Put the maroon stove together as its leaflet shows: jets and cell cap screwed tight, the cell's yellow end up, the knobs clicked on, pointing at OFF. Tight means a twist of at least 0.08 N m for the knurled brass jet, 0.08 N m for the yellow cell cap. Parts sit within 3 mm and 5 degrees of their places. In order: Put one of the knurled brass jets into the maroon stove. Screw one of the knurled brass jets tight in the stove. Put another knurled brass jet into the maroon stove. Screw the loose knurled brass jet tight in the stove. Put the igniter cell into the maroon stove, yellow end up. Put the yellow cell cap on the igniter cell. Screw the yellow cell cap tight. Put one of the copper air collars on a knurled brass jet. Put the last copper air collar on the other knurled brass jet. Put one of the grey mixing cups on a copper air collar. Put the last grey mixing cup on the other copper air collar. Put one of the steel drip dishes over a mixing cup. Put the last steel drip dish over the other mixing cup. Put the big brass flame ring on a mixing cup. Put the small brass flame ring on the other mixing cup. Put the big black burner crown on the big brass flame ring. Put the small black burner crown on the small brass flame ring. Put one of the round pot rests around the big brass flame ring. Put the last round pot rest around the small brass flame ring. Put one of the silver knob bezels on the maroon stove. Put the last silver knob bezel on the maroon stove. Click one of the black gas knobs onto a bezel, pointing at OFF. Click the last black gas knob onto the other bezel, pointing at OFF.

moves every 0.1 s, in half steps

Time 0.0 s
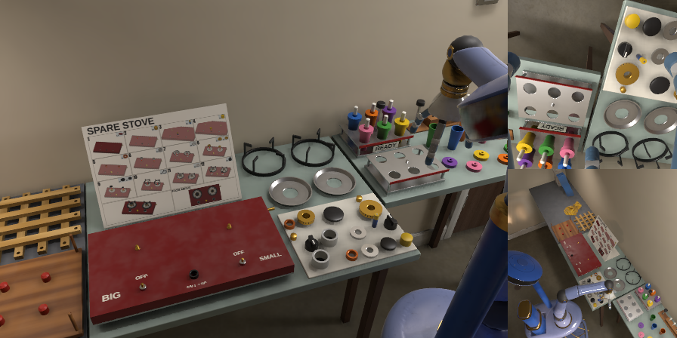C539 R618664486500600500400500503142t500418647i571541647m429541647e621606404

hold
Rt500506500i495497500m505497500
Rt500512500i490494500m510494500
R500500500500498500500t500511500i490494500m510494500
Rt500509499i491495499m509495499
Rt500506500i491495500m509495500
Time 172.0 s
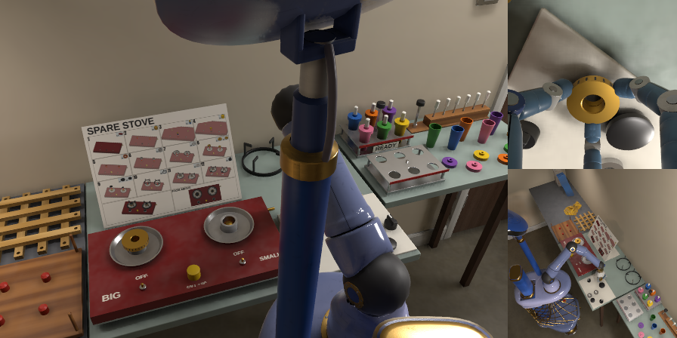C539 R540723485500600500592500538046t500470646i527516646m472516646e520603430

R441440480
R413434469
R394436462
R384442460
R379450460
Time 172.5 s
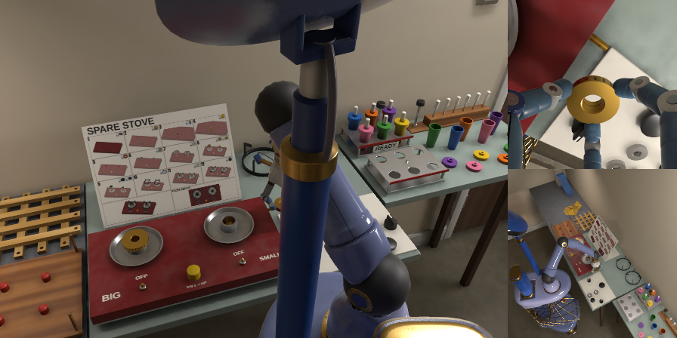C539 R517707477500600501592500538046t500470646i527516646m472516646e511593413

R378454459e456488435
R379458457498500499500
R389464462
R406472468
R435482478500500500500
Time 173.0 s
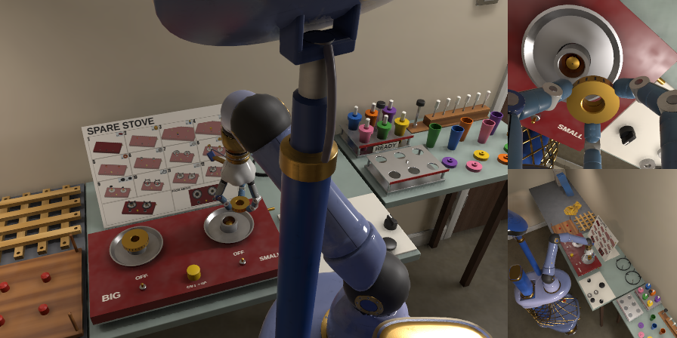C539 R487697467500600500593500538046t500470646i527516646m472516646e502592399

R459488485
R481494493
hold
hold
hold
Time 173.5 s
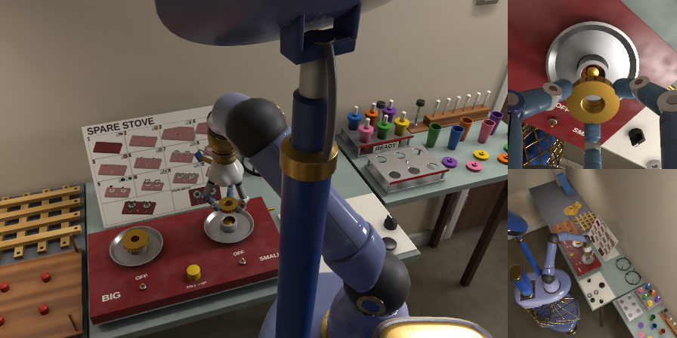C539 R482696465500600500592500538046t500470646i527516646m472516646e501592397

R500510500
R500522500
R500538500
R501546498
R501542498
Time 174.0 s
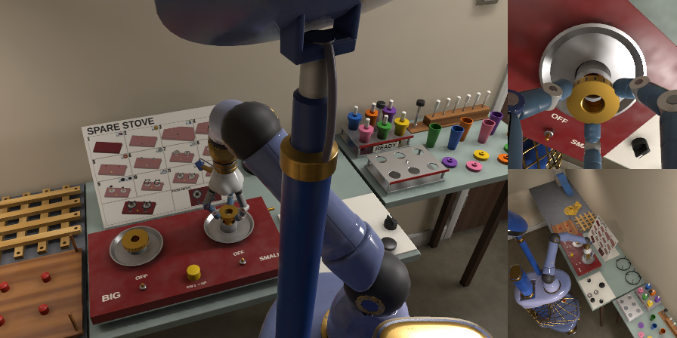C539 R482704465500600500592500538046t500470646i527516646m472516646e499595399

R500532500
R502522501
R502516501
R500508500
hold
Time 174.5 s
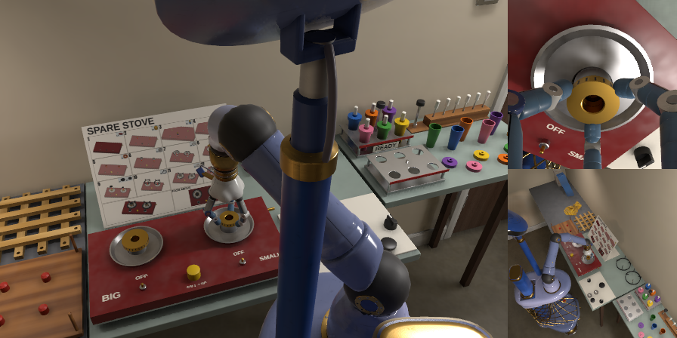C539 R482709465500600500593500538046t500470646i527516646m472516646e497597401

hold
Rt500505499i493496498m507496498
Rt500499500i500499500m501500500
Ri501500500m499500500
R500498500t500498500i501501500m499500500
R500488500t500498500i501501500m498501500
R504476500t500497500i502501500m498501500
R518466504t500491500i507504500m493504500
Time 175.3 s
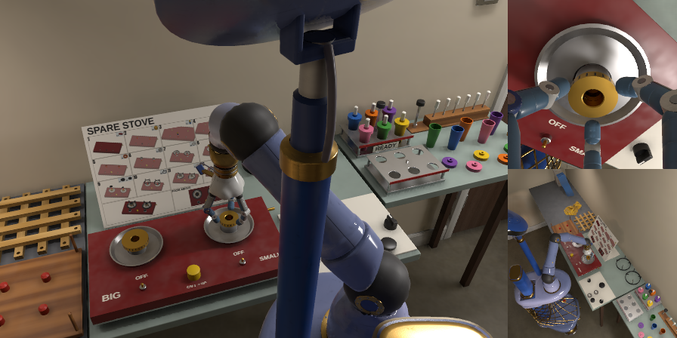C539 R482705465500600500592500538054t500466646i530517646m469518646e498596400

R540462510t500491500i508504500m493504500
R570474520
R598490527t500497500e533486523
R615504533e535492533
R620512531e538496541
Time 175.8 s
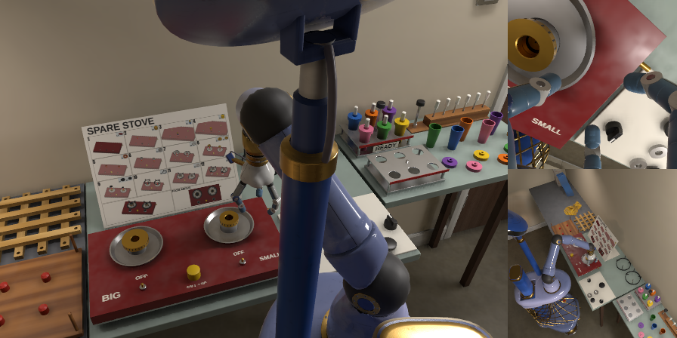C539 R505702472500600500592500538069t500457646i537521646m463521646e506591404

R620518531500500500500e539500548
R620522533e540506550
R618526532
R618530532
R618530532
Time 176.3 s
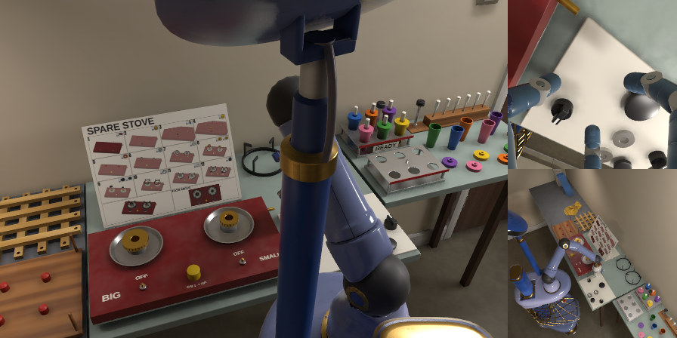C539 R536709480500600500592500538069t500457646i537521646m463521646e518593418

R614530530
R601528526
R583522522
R557516516
R536510508
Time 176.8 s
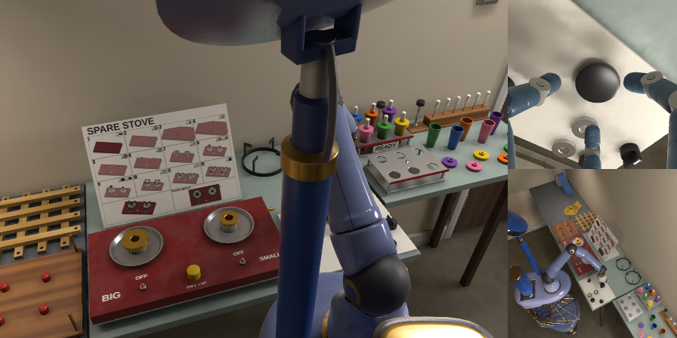C539 R557715486500600499592500538069t500457646i537521646m463521646e529599430

R516504503
hold
hold
hold
R500512500
R500526500
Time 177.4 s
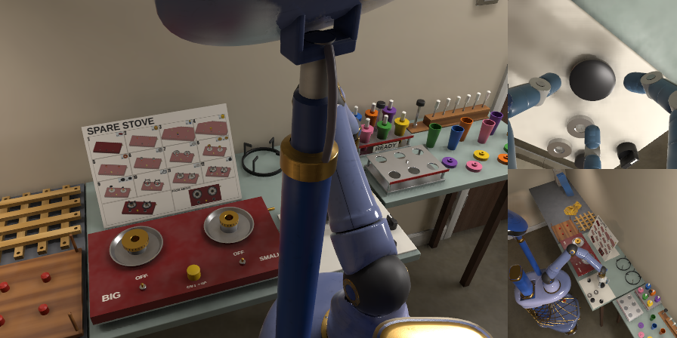C539 R559716486500600500592500538069t500457646i537521646m463521646e530600431

R498540499
R498546499502500501500t500502500i498499500m502499500
R501538498t500504500i496498500m504498500
R503526499t500504500e497516512
R500512500t500504500i496498500m504498500e495510506
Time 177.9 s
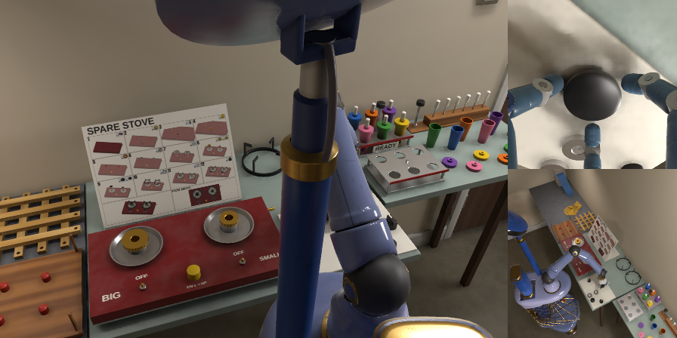C539 R559726486500600500593500538063t500461646i534520646m466520646e530605436

R498504499500500500500t500504500i496498500m504497500
R500498500t500504500i496498500m504497500
Rt500504500i496498500m504497500
Rt500502499i497498499m503499499
Rt500506499i492495498m509496498
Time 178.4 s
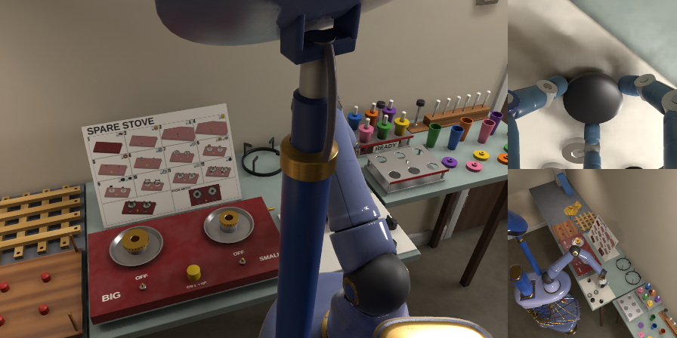C539 R559726486500600500593500538057t500464647i532518647m468518647e530605436

Rt500510497i487492495m514493495
Rt500511497i486492495m514492495
R500498500
R500486500i486493496
R498472499
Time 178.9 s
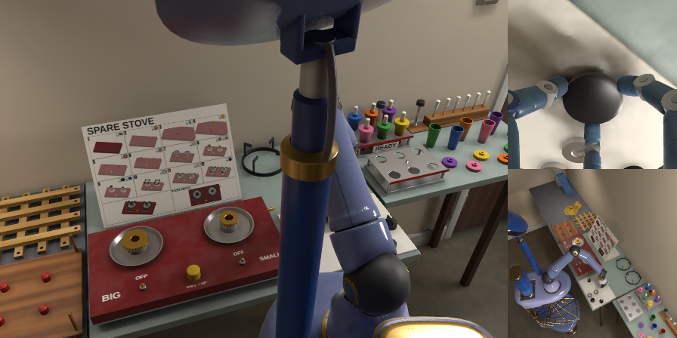C539 R559725486500600500593500538054t500465646i531517646m470517646e530605435

R481452493
R457436488
R424434479
R397442470
R382452468498500499500
